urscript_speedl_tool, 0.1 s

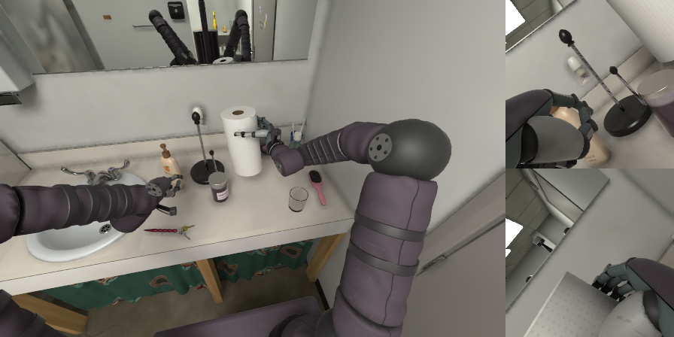R -27 407 681, -88 0 48, 48 -1 88, 109, tips 15 -24 137, 20 99 140, 3 100 141, -13 101 137, -28 104 121. L -306 604 492, 1 91 42, -2 42 -91, 0, tips 34 -88 105, 30 -117 140, 5 -31 67, -9 -29 61, -21 -30 56. Camera 762, 0 68 73, 100 0 0

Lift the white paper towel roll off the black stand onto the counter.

speedl(in_tool([-0.194, 0.005, -0.023, 0.00, 0.00, 0.00]), a=5) # right
rq_move(45) # right
set_thumb([0.000, 0.000, 0.000]) # right
set_index([0.000, 0.000, 0.000]) # right
set_middle([0.000, 0.000, 0.000]) # right
set_ring([0.000, 0.000, 0.000]) # right
set_little([0.000, 0.000, 0.000]) # right
speedl(in_tool([0.000, 0.000, 0.000, 0.00, 0.00, 0.00]), a=5) # left
rq_move(255) # left
set_thumb([0.000, 0.000, 0.000]) # left
set_index([0.000, 0.000, 0.000]) # left
set_middle([0.000, 0.000, 0.000]) # left
set_ring([0.000, 0.000, 0.000]) # left
set_little([0.000, 0.000, 0.000]) # left
